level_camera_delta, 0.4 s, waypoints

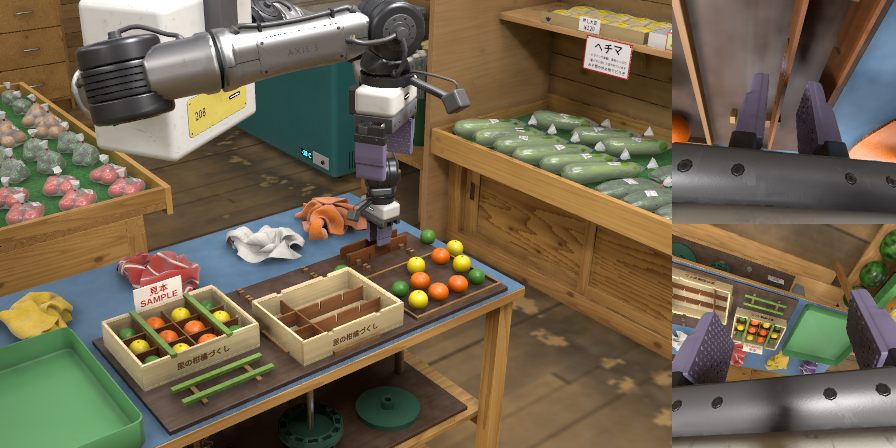R 64 411 1056, 0 100 0, -40 0 -92, 94. L 105 953 1895, -1 100 0, -59 -1 80, 26. Base. Camera 1019, 0 44 90, 100 0 0

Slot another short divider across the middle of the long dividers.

R500500500 L500524499 B500500500
